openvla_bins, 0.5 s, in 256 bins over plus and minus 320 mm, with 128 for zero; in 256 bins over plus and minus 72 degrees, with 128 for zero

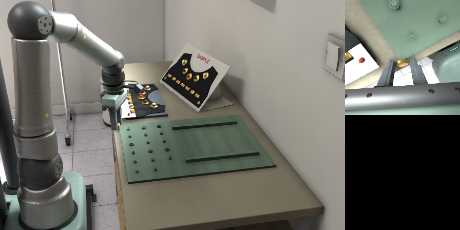R -191 30 1385, -1 89 46, -24 44 -86, 29. Camera 671, 0 -89 -45

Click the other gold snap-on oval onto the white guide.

128 128 128 128 128 128 58
